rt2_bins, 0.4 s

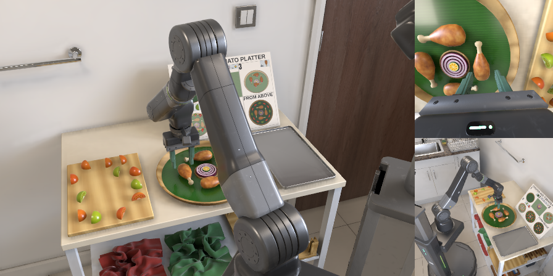R 487 -320 58, 0 0 -100, 65 76 0, 50. Base. Camera -109 560 866, 41 -72 -56, -87 -49 -1

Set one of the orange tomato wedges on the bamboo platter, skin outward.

0 182 165 137 128 128 124 182 128 128 128
